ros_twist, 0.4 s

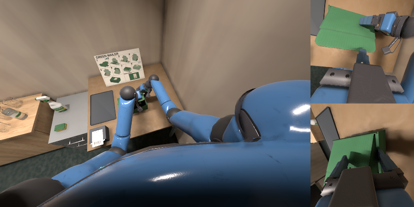R 621 -44 119, 13 54 -83, 2 -84 -55, 92. L 496 -6 250, 39 -12 -91, 3 -99 14, 0. Base. Camera 88 -19 870, 47 -15 -87, -30 -95 0

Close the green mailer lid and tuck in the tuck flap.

right_twist: {linear: {x: 0.000, y: 0.000, z: 0.000}, angular: {x: 0.00, y: 0.00, z: 0.00}}
right_gripper: {position: 0.094}
left_twist: {linear: {x: -0.001, y: -0.010, z: -0.082}, angular: {x: 0.01, y: -0.13, z: 0.06}}
left_gripper: {position: 0.000}
cmd_vel: {linear: {x: 0.000, y: 0.000}, angular: {z: 0.000}}
